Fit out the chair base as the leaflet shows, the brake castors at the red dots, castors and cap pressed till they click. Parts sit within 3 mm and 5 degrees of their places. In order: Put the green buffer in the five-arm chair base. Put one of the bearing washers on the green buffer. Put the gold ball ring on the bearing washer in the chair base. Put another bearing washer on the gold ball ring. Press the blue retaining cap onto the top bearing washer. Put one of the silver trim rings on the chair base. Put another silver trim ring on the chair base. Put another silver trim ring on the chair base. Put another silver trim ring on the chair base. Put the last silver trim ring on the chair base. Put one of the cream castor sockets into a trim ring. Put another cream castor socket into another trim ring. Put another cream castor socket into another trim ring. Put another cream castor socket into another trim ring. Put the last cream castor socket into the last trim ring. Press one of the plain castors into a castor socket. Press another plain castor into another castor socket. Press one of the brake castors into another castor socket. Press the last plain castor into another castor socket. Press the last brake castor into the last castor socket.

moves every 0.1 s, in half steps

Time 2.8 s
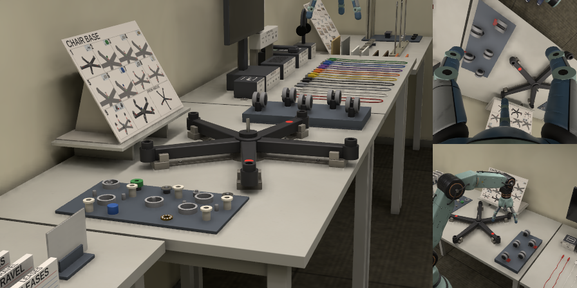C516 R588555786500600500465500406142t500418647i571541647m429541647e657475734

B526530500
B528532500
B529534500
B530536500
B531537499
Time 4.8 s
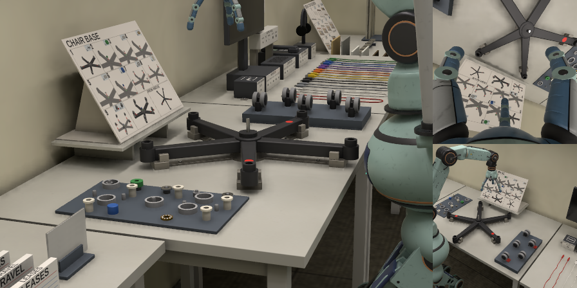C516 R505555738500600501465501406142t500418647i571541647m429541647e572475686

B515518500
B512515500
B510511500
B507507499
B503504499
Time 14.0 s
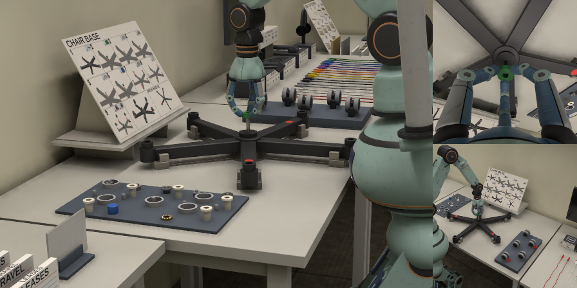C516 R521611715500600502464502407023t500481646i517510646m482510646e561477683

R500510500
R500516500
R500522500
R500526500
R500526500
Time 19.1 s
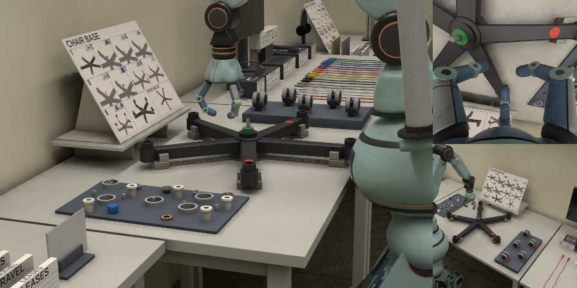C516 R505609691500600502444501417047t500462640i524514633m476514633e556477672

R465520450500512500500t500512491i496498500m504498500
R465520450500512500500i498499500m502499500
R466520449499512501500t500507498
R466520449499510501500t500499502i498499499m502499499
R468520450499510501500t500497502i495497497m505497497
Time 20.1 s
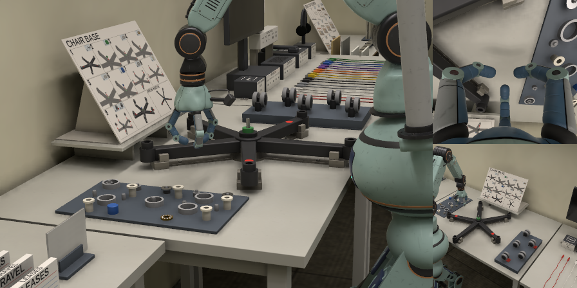C516 R486619664500600501427501432034t500474633i521513633m479512632e540487662

R465520450499510501500
R466520449499512501500
R466520449499512501500
R465522450499512501500
R468522453499510501500
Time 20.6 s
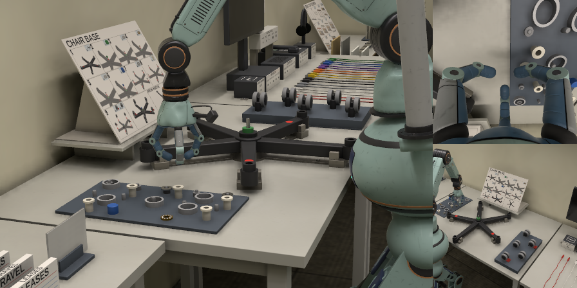C516 R477625650500600501420500440034t500475633i522512633m479512632e533494655

R471520456500510500500
R475518463500508500500
R479518470499506501500
R486516480499506501500
R492512486
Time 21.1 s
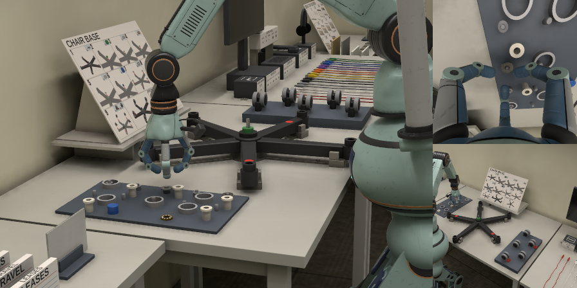C516 R471630642500600500416500446034t500475633i522512633m479512632e528501650

R496506493
hold
hold
R500512500
R500524500
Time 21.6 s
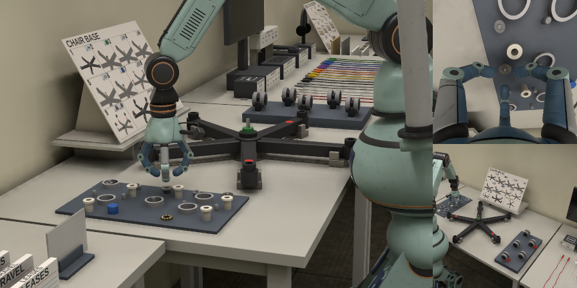C516 R471631641500600500416500446034t500475633i522512633m479512632e527502650

R499530501
R499530501
R500526500
R501520499
R500508500
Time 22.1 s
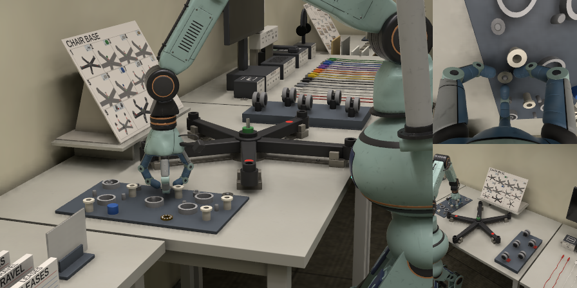C516 R471639641500600500416500446034t500475633i522512633m479512632e524507649

hold
Rt500505500i496498500m504498500
hold
Rt500505500i496498500m504498500
Rt500504500i496497500m504498500
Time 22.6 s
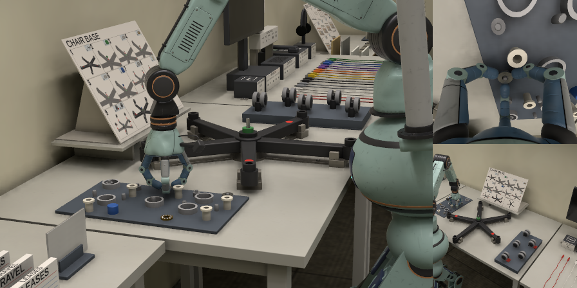C516 R471639642500600500416500446025t500480633i518510633m482510632e524507649

Rt500503500i496497500m504498500
Rt500503500i496498500
Rt500502498i495498497m504498497
Rt500509493i486492489m513492490
Rt500512491i482490485m517490486
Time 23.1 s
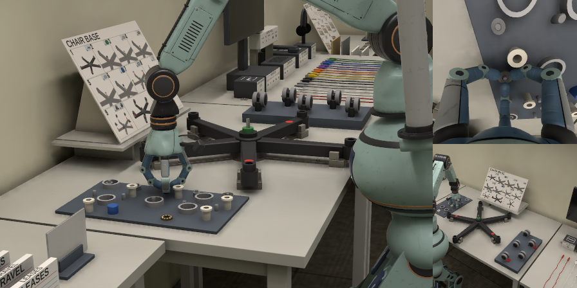C516 R471639641500600500416500446019t500483632i515509632m485508631e524507649

R500498500t500509494i487492490m513493490
R500492500t500506497i490494494m510495494
R500484500t500503498i494496496m506497496
R500482500t500500499i497498498m503499498
R500482500
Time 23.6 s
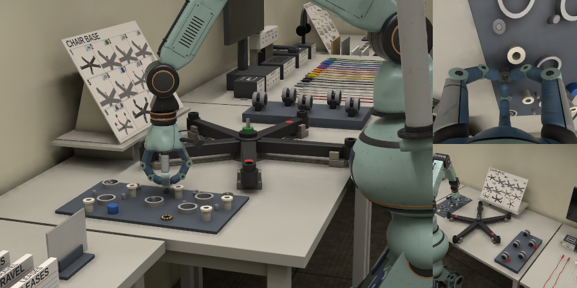C516 R471636642500600500416500446019t500482632i515508632m485508632e525505650

R500482500
hold
hold
hold
hold
R501482501
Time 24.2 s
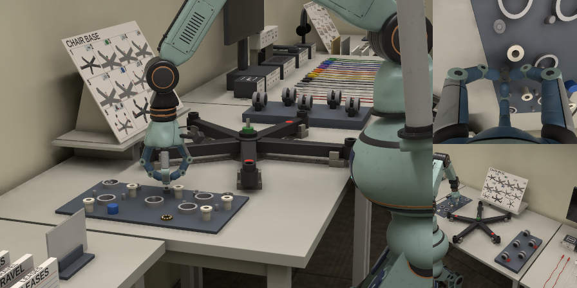C516 R471634642500600500416500446019t500482631i515508632m485508631e526504650

R507466510
R521460533
R535462555
R546466572499500499500
R555472581
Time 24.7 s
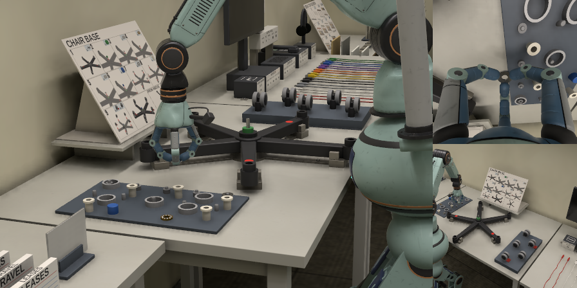C516 R478624652500600500416500446019t500482631i515508632m485508631e533494656

R556474585
R556476585
R554478587
R554478587
R556478585
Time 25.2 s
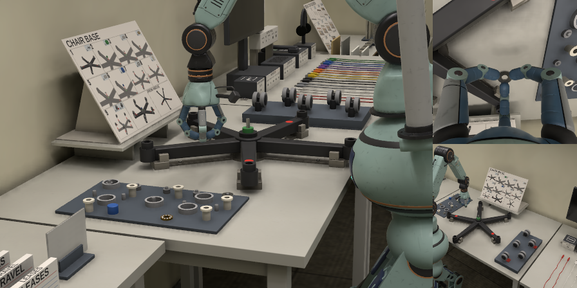C516 R493618676500600499416499446019t500482631i515508632m485508631e544485667

R557478587499500499500
R556478585
R554476587
R556478585
R556482585
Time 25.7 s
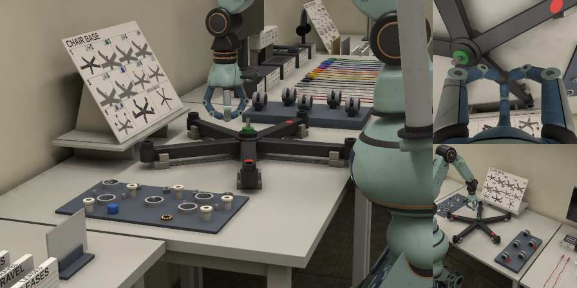C516 R507612697500600498416499446019t500482631i515508632m485508631e555479677

R553490582
R548500574
R534512554
R520520531
R507516513t500501500i497497498m503500499
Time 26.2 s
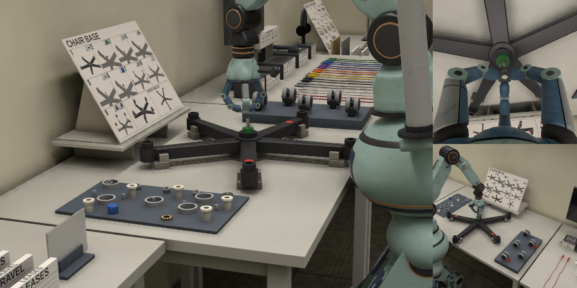C516 R519613716500600498416499446019t500482631i515508632m485508631e559479685

hold
hold
hold
R506508497
R511512494
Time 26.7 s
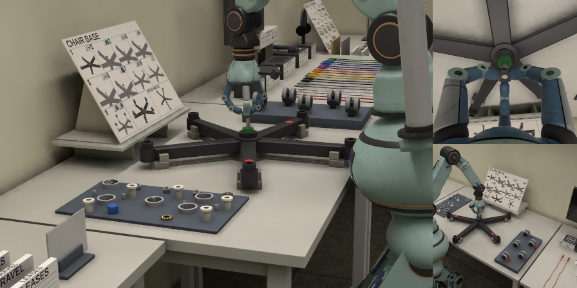C516 R520614716500600499416500446019t500481632i515508632m485508632e558479685

R509512494
R504508496
R501508499
R500508500
R500512500
